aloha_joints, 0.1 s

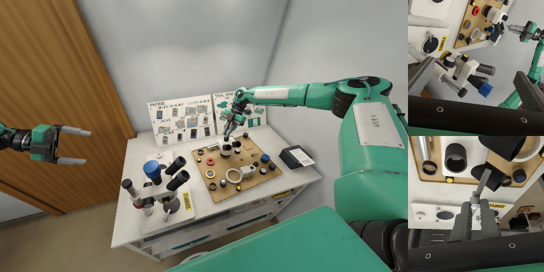R joints 104 50 -121 83 -47 72 84, 614 -301 213, -21 44 -87, -90 -43 1, 12. L joints 75 66 -73 93 -39 72 -150, 585 290 326, -3 -87 -50, 25 -49 83, 110. Torso joints 718. Base. Camera 136 -25 694, 70 -22 -68, -30 -95 0
[1.301, 1.158, -1.274, 1.615, -0.682, 1.250, -2.616, 1.00, 1.817, 0.869, -2.117, 1.450, -0.827, 1.255, 1.461, 0.11, 0.718, 0.000, 0.000, 0.000]

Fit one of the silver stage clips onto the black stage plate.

[1.301, 1.159, -1.274, 1.615, -0.682, 1.250, -2.616, 1.00, 1.807, 0.794, -2.102, 1.479, -0.823, 1.179, 1.582, 0.00, 0.718, 0.000, 0.000, 0.000]
